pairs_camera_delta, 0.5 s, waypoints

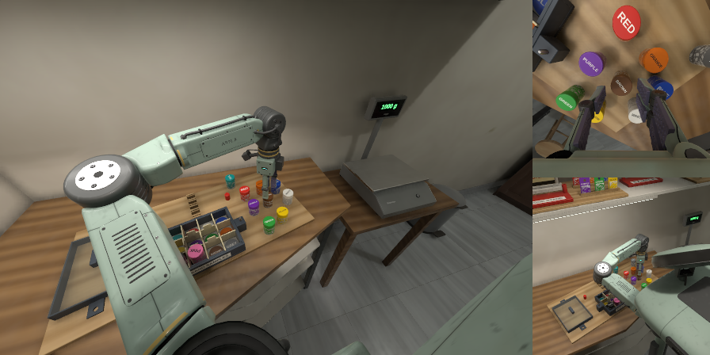R 6 39 635, 0 77 64, 28 -62 74, 50. Base. Camera 1355, 0 -77 -64

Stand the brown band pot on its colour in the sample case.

position x=-1 y=+15 z=+14 rotation rx=-0.3 ry=+0.1 rz=+0.2
